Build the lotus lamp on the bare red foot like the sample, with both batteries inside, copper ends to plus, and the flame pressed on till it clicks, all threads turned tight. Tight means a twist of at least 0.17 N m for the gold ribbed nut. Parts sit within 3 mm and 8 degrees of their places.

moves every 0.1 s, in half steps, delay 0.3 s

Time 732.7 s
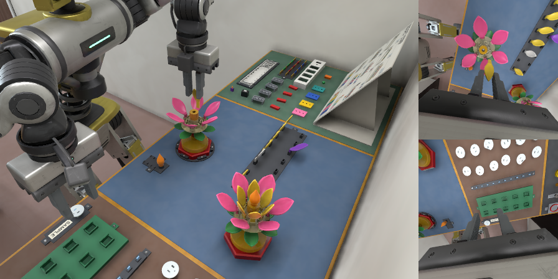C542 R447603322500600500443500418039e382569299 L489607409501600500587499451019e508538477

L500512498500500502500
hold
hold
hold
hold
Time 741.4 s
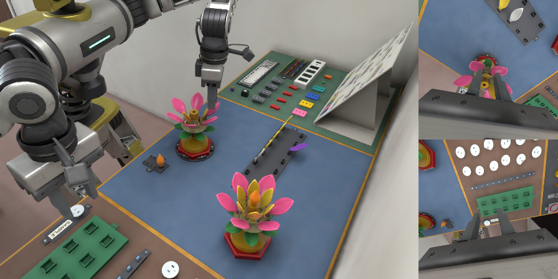C542 R447603322500600500443500418039e382569299 L504617416498600499486498401026e512553489

L614558478502540498500
L608566479500538498500
L598570481500534498500
L571562486500522498500
L541546492500512498500
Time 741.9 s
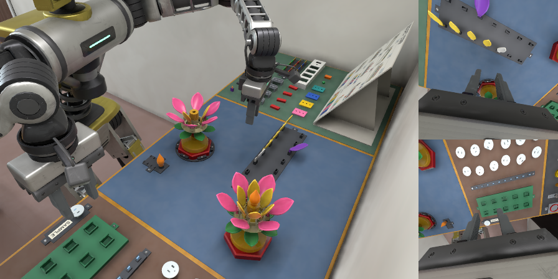C542 R447603322500600500443500418039e382569299 L532627411498600501456500410032e515560481

L516526497
L504510499500502498500
hold
hold
hold
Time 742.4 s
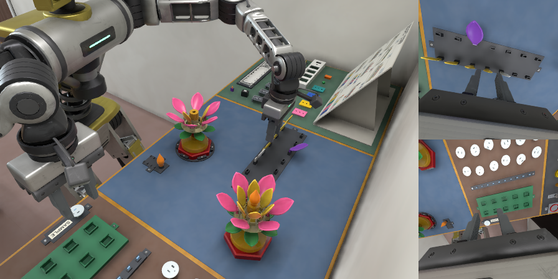C542 R447603322500600500443500418039e382569299 L545639409498600501444499417032e517570472

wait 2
L500514498
L500528498
L500536498
L500532498
L500520500
L500506500500500500485
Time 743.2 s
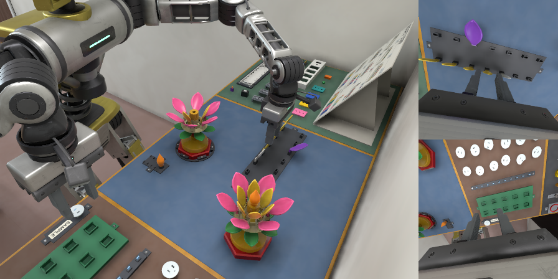C542 R447603322500600500443500418039e382569299 L545642408498600501443500418032e517571472

hold
L500502500
hold
L500498500
L500478500e500482500
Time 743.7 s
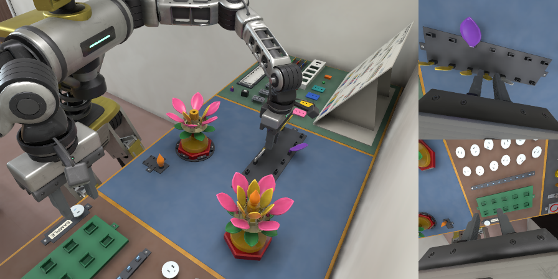C542 R447603322500600500443500418039e382569299 L545646408498600501443500418022e517573471

Re502504498 L496450501500502500500
L474418501500508498500
L445398502500518500500
L421392503500526500500
L407402504500532500500e489440529
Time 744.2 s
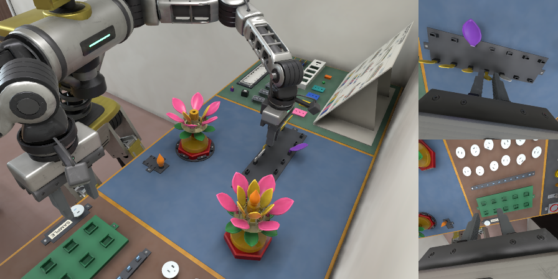C542 R447603322500600500443500418039e382569299 L545641408498600501443500418019e517570472

L394412502500536500500
L387420503500538500500
L381434505500536500500
L376456503500534500500
L389506503500530502500e496486491
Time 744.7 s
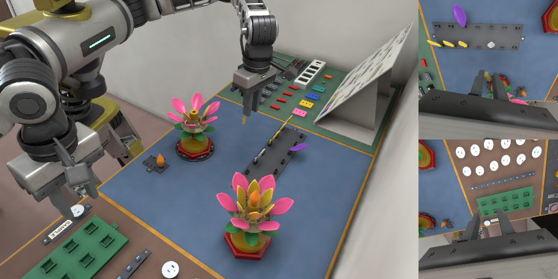C542 R447603322500600500443500418039e382569299 L524616409500600501425500434019e514556480

L413552502500524502500
L449566502498514502500
L480558500498508502500
L496534499
hold
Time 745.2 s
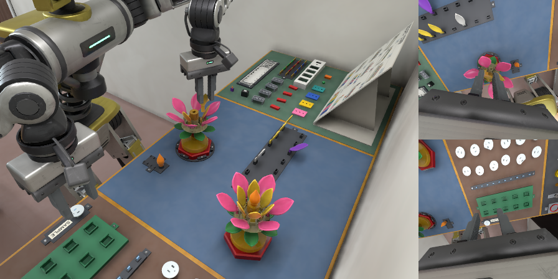C542 R447603322500600500443500418039e382569299 L496611410501600500409501458019e513550479

L500502500
hold
hold
hold
hold
L502502498500500502500
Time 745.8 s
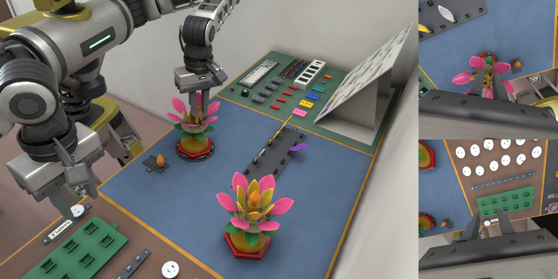C542 R447603322500600500443500418039e382569299 L493619410500600500408500461019e514555478

L502506498501502506500
L500510498
L500514500
L500518500
L500518500
L500512500
hold
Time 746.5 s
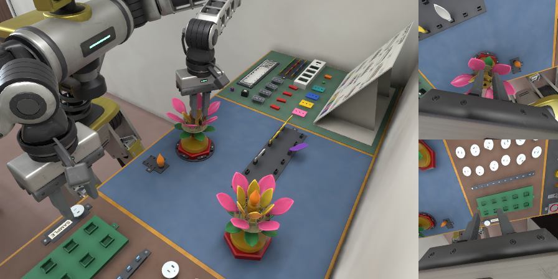C542 R447603322500600500443500418039e382569299 L493621409497600500408497462019e515556478

hold
L500502500500500500507
L500498500
L500482500
L504464501500498500500
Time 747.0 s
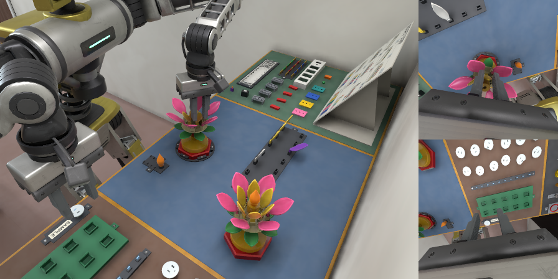C542 R447603322500600500443500418039e382569299 L493623409498600500408498462019e515557478

L529460505500494500500
L561468509500488500500
L594490515500480500500e497500527
L616510519502472500505e499508527
L624526519502466500500e502518520
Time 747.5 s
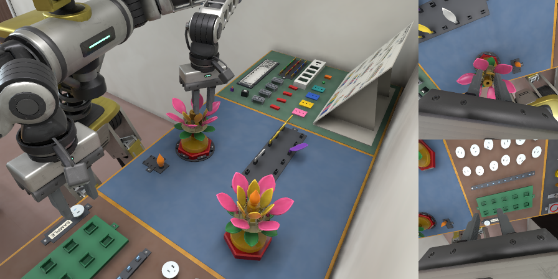C542 R447603322500600500443500418039e382569299 L498617410498600500409498459026e514555479

L622534519502462498500
L621542517502462498500
L618550518502464498500
L609562516502466498500
L596568514502472498500
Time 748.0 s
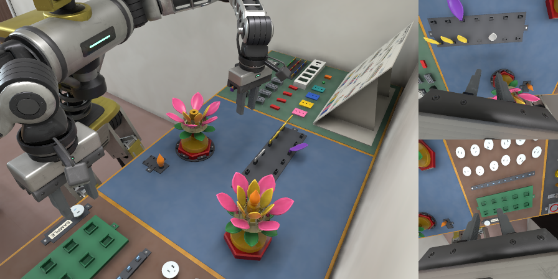C542 R447603322500600500443500418039e382569299 L528621415498600500424498435031e514558485

L565564508502482498500
L533550504500490498500
L510528500500496498500
hold
hold
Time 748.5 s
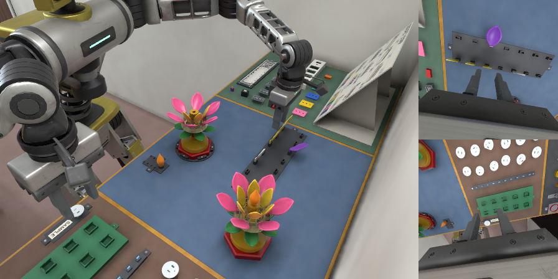C542 R447603322500600500443500418039e382569299 L551637418498600501442500419031e516568479

hold
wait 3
L502514498
L502528498
L500536498
L500532500
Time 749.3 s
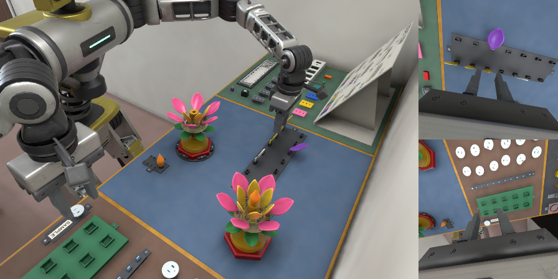C542 R447603322500600500443500418039e382569299 L552639418498600501443500418031e517570479

L498520500
L500508500500500500486
hold
L500502500
hold
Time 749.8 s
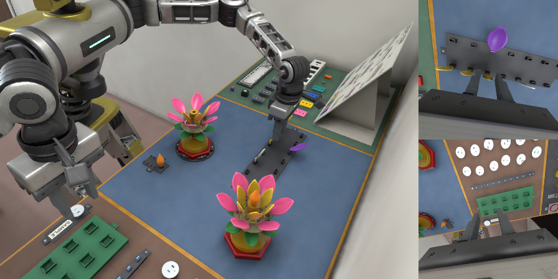C542 R447603322500600500443500418039e382569299 L552646418498600501443500418031e517573478

L500498500
L500480500
L500454500500498500500e499468504
L492416500500482500500
L480388502500464500500
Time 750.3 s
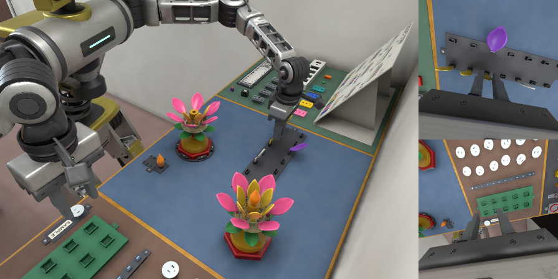C542 R447603322500600500443500418039e382569299 L552646418498600501443500418019e517574477

L462380505500448498500
L441386509500434500500
L419402511500422500500
L401418513500416500500
L385440516500414502500e476452543
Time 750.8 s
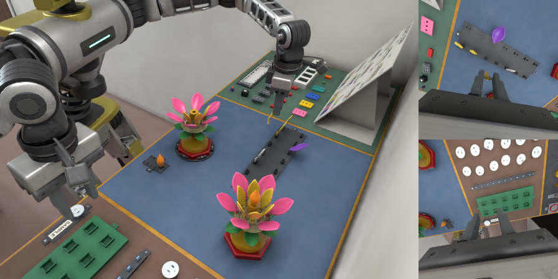C542 R447603322500600500443500418039e382569299 L546621419499600501469500405019e515561482

L377460517500412502500e475456539
L371486519500416502500e478466533
L373508518500422502500e482476524
L387542518500434502500e492490510
L409568513500448502500
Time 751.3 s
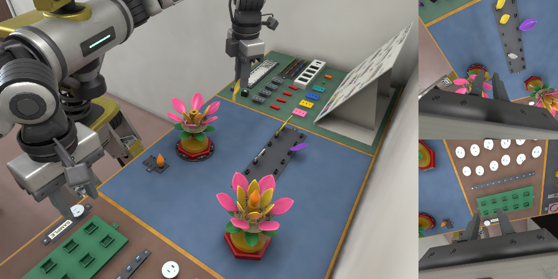C542 R447603322500600500443500418039e382569299 L518604423500600500544499410019e510548494

L444572507500468502500
L478558502500486502500
L496532501
hold
hold
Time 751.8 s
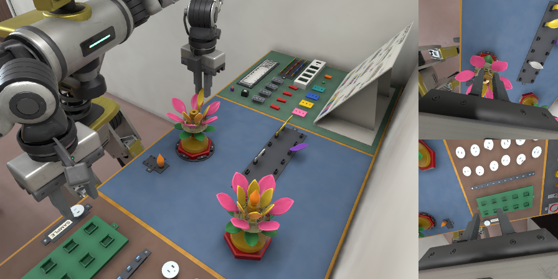C542 R447603322500600500443500418039e382569299 L495617426500600500580499440019e508546496

hold
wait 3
L502508500
L502516500500500502500
L500520500
L500520500
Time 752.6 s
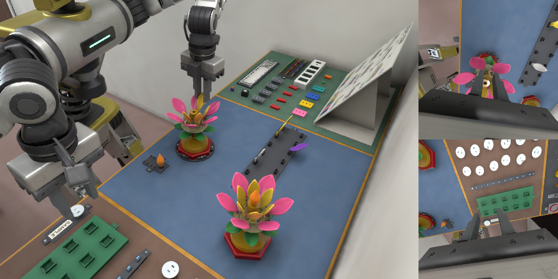C542 R447603322500600500443500418039e382569299 L495619426500600500580500440019e509548495

L500514500
hold
hold
L500502500500498500507
L500498500
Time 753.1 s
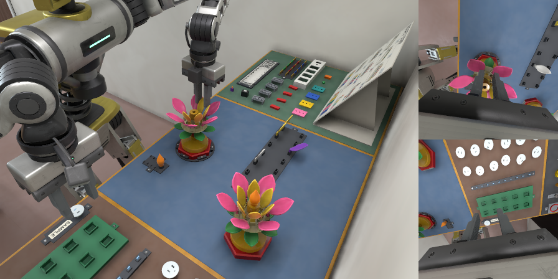C542 R447603322500600500443500418039e382569299 L495623426499600500580501440019e510550495

L500480500500500500500
L506460499500498500500
L535458500500484500500e488480512
L569470501502468500505
L602492503502444500500
L623512505502420500500
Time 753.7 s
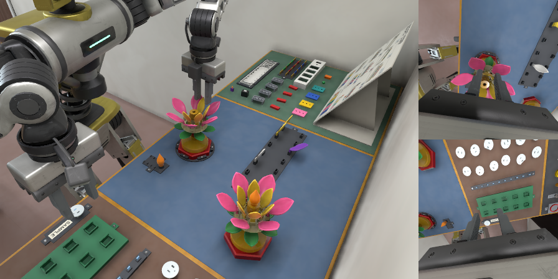C542 R447603322500600500443500418039e382569299 L496619426499600500581501441026e509549495

L629528506502404500500
L629534506502396498500e512514477
L629542504502392498500e516516464
L627548502502396498500e520524453
L619562504502406500500
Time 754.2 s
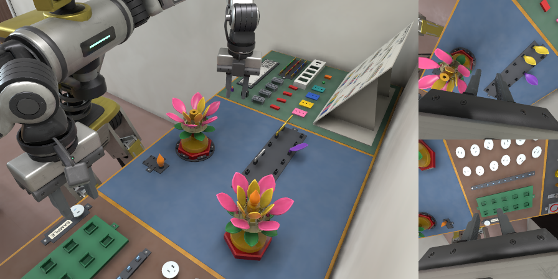C542 R447603322500600500443500418039e382569299 L522618427498600501600502495031e509550496

L604568502502420498500
L572564503502446498500
L538552499500470498500
L514532499500488498500
L504512499
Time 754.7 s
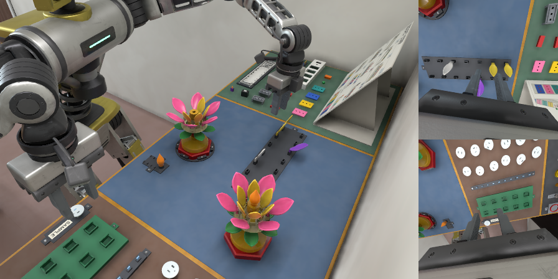C542 R447603322500600500443500418039e382569299 L554632428498600501567501574031e514558485

hold
hold
hold
hold
hold
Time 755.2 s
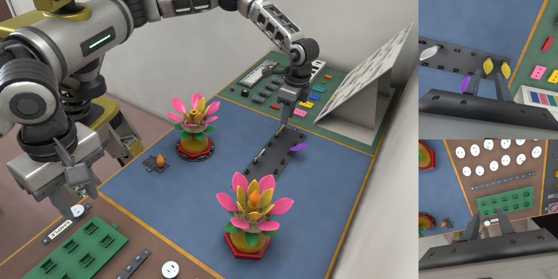C542 R447603322500600500443500418039e382569299 L559639428499600501557500582031e516563481

L500514500
L500528500
L500536500
L502532498
L500520500
L500506500500500500485
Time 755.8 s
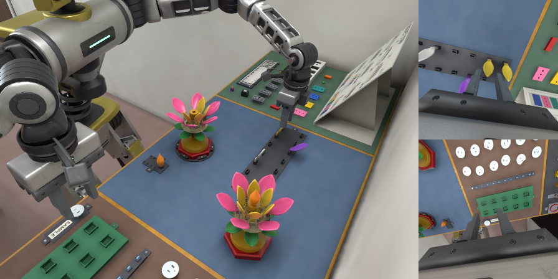C542 R447603322500600500443500418039e382569299 L559643428499600501557500582031e516564481

L500500500
L500502500
hold
L500498500
L500480500
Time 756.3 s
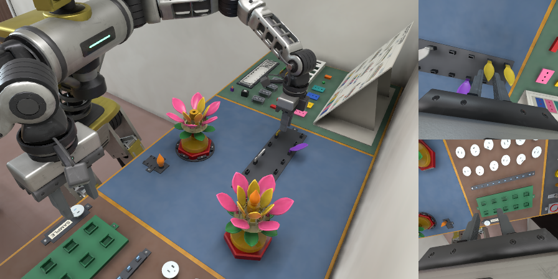C542 R447603322500600500443500418039e382569299 L559646428499600501557500582021e516566480

L498454498500502500500
L489418498500510500500
L477394498500526500500
L446394494500554500500e482438534
L415410492500578500500e479442539
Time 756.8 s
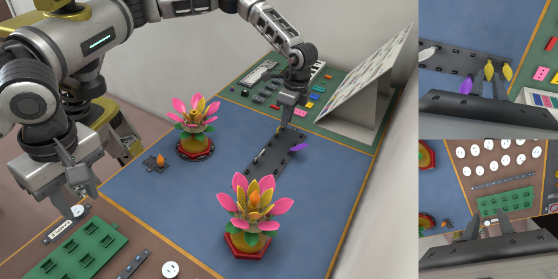C542 R447603322500600500443500418039e382569299 L558640428499600501558500581019e516564481

L398430489500596500500
L394444490500606500500
L396456489500610502500
L400462489500610502500e489484518
L400470489498610502500e490484512
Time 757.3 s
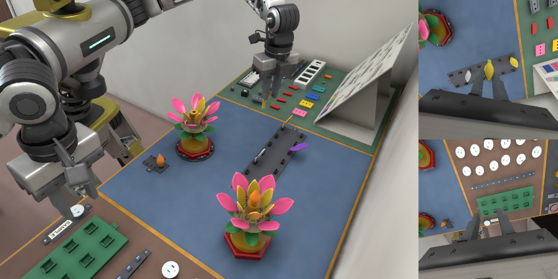C542 R447603322500600500443500418039e382569299 L540616426500600501595499531019e511550490

L400474489498612502500
L396478489500610502500
L392484488500610502500
L381492486498608502500e502490479
L377504487498602502500e503488465
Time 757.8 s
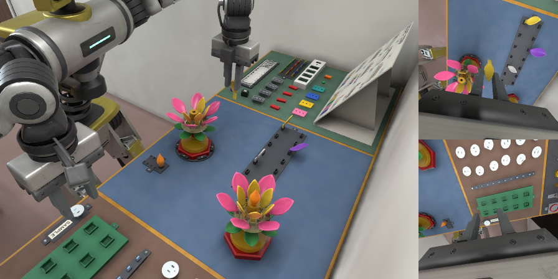C542 R447603322500600500443500418039e382569299 L513607423501600500576500435019e508546495

L392532488500584502500
L417562491500564502500
L452566495500536502500
L483554497
L498532498
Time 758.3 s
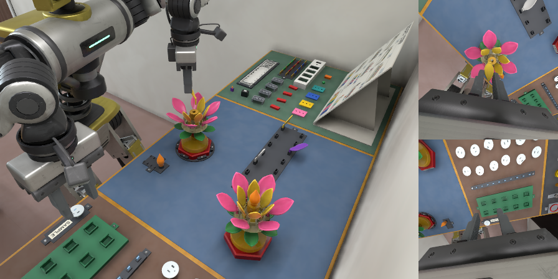C542 R447603322500600500443500418039e382569299 L484610420501600500498500400019e510544488

hold
hold
hold
L502500500
hold
hold
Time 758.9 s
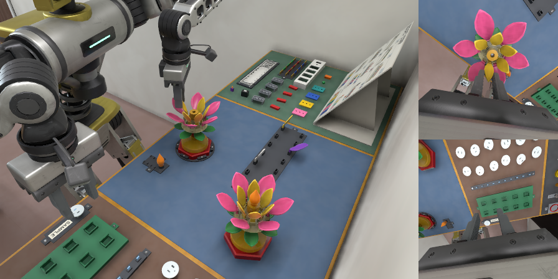C542 R447603322500600500443500418039e382569299 L480619419500600500488500401019e512549482

hold
L500502500496502503500
L502506500495504505500
L502510500496504503500
L500514498498502500500
L498516498
L500518500
L500512502
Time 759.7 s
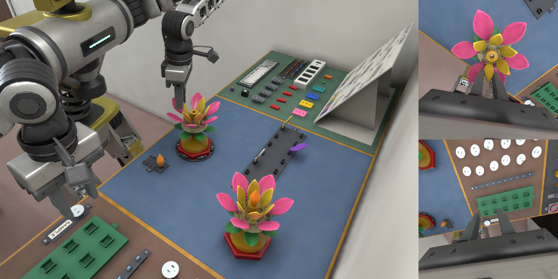C542 R447603322500600500443500418039e382569299 L480620419498600498486497401019e513551484

hold
L500502500
hold
L500502500500500500508
hold
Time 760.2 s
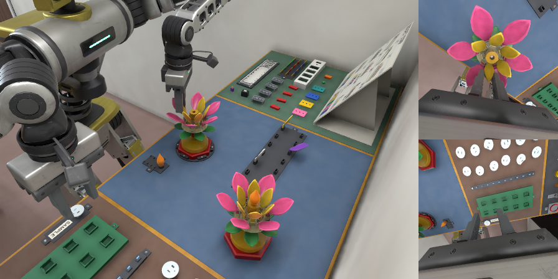C542 R447603322500600500443500418039e382569299 L480623419498600497486497401019e513553484

L502496500
L502476500e493480503
L506456501500496500500
L536452507500478500500
L574460514500454500505
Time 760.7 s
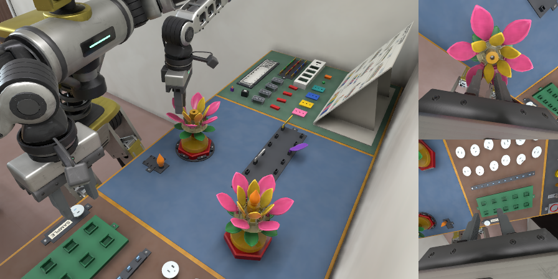C542 R447603322500600500443500418039e382569299 L480623419498600497486497401027e513553484

L608482520502426500500
L623504525502404500500
L623518527502392500500e491510538
L615524527502388500500
L608526524504386497500
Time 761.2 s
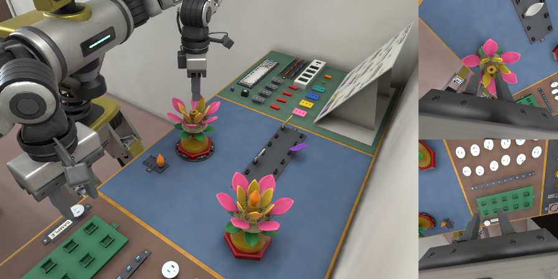C542 R447603322500600500443500418039e382569299 L494614422499600497518497402032e510550494

L604530523504386499500
L604532521502386500500e506510491
L604534521502388500500e509510484
L606538522502388500500e514518475
L610544524502388502500e516522466
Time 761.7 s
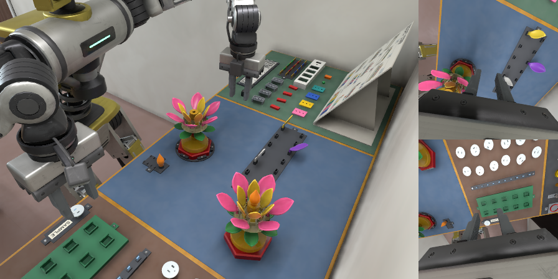C542 R447603322500600500443500418039e382569299 L524620429501600500593499464032e509553499

L615552525502396502500
L612554521502410500500
L585552516500438498500
L551542509500466498500
L523524502500486498500
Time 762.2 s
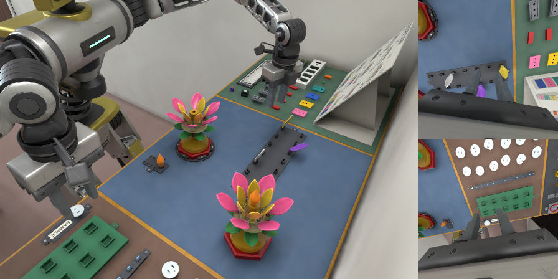C542 R447603322500600500443500418039e382569299 L553630436498600502580500561032e513558492

hold
hold
hold
L500500500500500500500
hold
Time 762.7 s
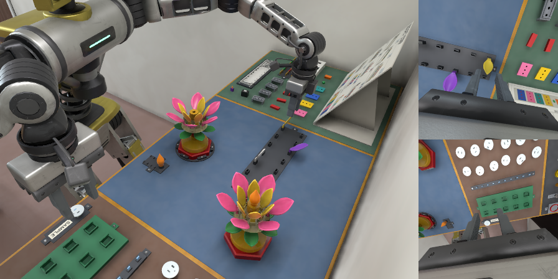C542 R447603322500600500443500418039e382569299 L566639438498600501556500583032e516565485

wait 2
L500516498
L500530498
L500536500
L502530500
L500520500
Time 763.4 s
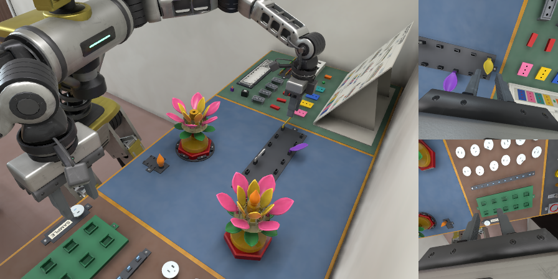C542 R447603322500600500443500418039e382569299 L566640438498600501556500583032e516566485

L500506500500500500485
L500502502
hold
L500502500
L500498500
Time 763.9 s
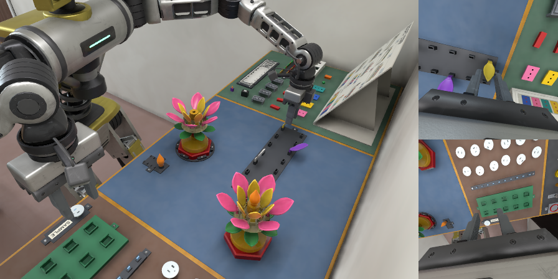C542 R447603322500600500443500418039e382569299 L566646438498600501556500583023e516569484

L500478500
L498452500500502500500
L487422498500512500500
L475402495500530500500
L446404492500562500500
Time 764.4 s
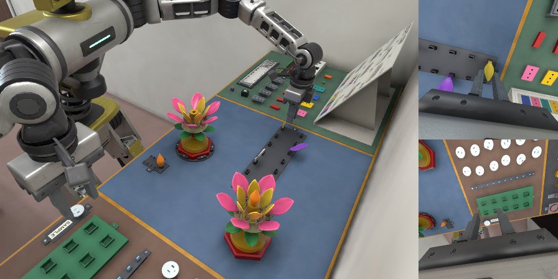C542 R447603322500600500443500418039e382569299 L566645438498600501556500583019e516568484

L421420491500592500500e478450547
L413436490500608500500e478460545
L415448490500612500500e482474536
L420458489500612500500e485484529
L424464488500612502500e488488523
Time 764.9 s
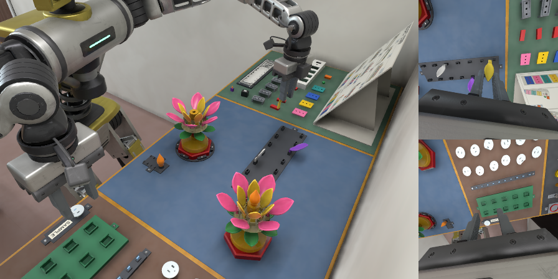C542 R447603322500600500443500418039e382569299 L555623437500600501586500552019e512556493

L427466490500612502500e489488518
L427468490498610502500
L427472490498610502500
L427474490500612502500
L427476490500612500500e496494503
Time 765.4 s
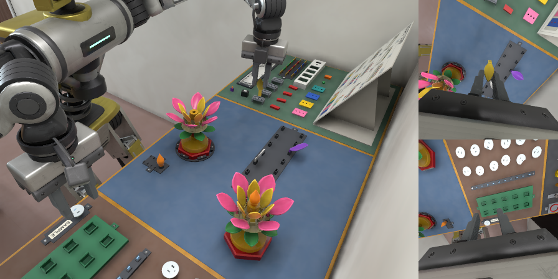C542 R447603322500600500443500418039e382569299 L534611434501600501588499453019e508551501

L425480490500612500500e496492501
L421482491500612502500e499492496
L414486488500612502500e502494489
L408494487500610502500e507498482
L404510488500608502500e510500476
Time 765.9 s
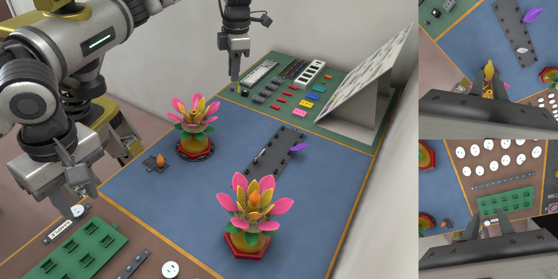C542 R447603322500600500443500418039e382569299 L515604431502600500506500400019e507550503

L414546488500600502500
L431578491500586500500
L460580495500552500500
L485560499
L498532500
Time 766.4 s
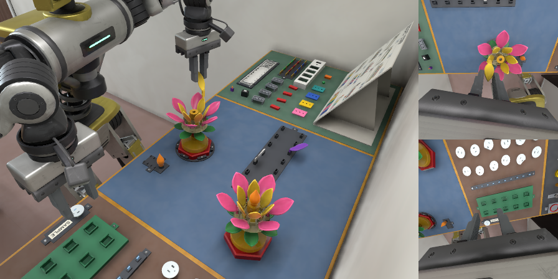C542 R447603322500600500443500418039e382569299 L491606428500600500419500441019e509550498

hold
L502500500500500500500
hold
hold
hold
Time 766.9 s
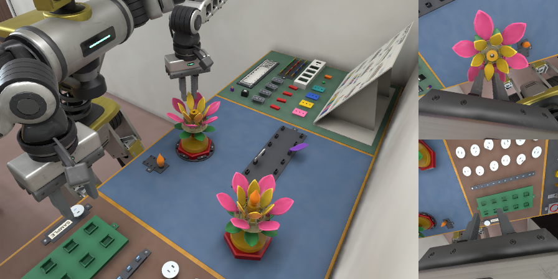C542 R447603322500600500443500418039e382569299 L486619427500600500408500461019e512557494

hold
L500508500
L500516502
L498520502
L500520500e502504498
L500514500
hold
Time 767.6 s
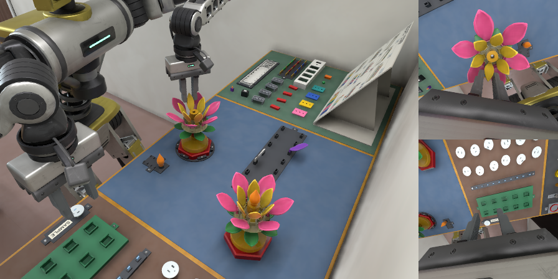C542 R447603322500600500443500418039e382569299 L486621427500600500408500461019e512557494

hold
L500502500500500502507
L500498500
L502478500
L499454496500496498500
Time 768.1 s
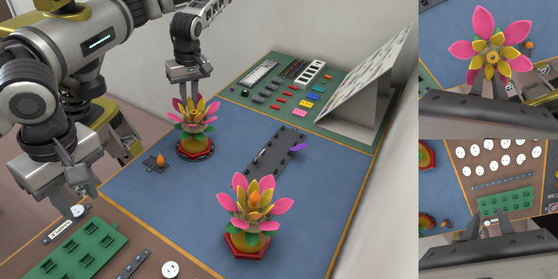C542 R447603322500600500443500418039e382569299 L486623427500600500408500461019e513558494

L488424482500472500500
L474408462500444500509e490434457
L454432431500418500500e490426416
L440478412502400500500e490436386
L440526412502392502500e487458376
